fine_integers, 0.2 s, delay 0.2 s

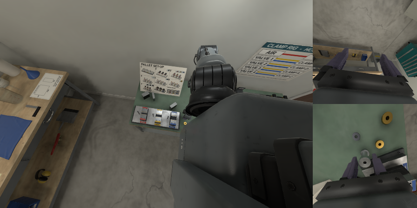R -53 -342 63, 0 0 -100, 22 97 0, 43. L 337 423 304, 36 22 -91, -14 97 18, 94. Base. Head -80 69. Camera 170 -55 997, 6 -36 -93, -98 -17 0
-5254,-34208,6322,-3513,-31197,28,4350,33676,42259,30442,-1413,27424,2865,9400,0,0,0,-13971,12003

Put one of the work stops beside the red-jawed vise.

-5259,-34199,6299,-3519,-31197,26,350,33675,42260,30444,-1413,27424,2865,9400,14,-8,-2,-13967,12003
